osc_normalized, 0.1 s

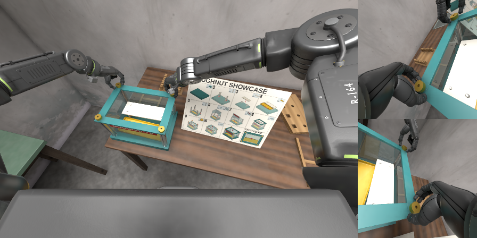R 545 33 207, 0 0 -100, 78 63 0, 34, tips 12 16 104, 20 63 105, 5 62 105, -8 33 56, -18 32 50. L 601 297 205, -1 -1 -100, -75 66 0, 31, tips 13 -18 104, 20 -62 105, 5 -62 105, -8 -34 53, -18 -33 48. Base. Head 0 58. Camera 123 2 669, 52 0 -85, 0 -100 0

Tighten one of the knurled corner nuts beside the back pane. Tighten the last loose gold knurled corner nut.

[0.000, 0.000, 0.000, 0.000, 0.000, 0.000, 0.19, 0.005, 0.019, 0.000, 0.000, -0.014, 0.000, 0.000, -0.015, 0.000, 0.000, 0.000, 0.000, 0.000, 0.000, 0.000, 0.000, 0.000, 0.000, 0.000, 0.000, 0.000, 0.27, 0.000, -0.012, 0.000, 0.000, 0.012, 0.000, 0.000, 0.012, 0.001, 0.000, 0.000, 0.008, 0.000, 0.000, 0.000, 0.000, 0.000, 0.000, 0.000, 0.000]
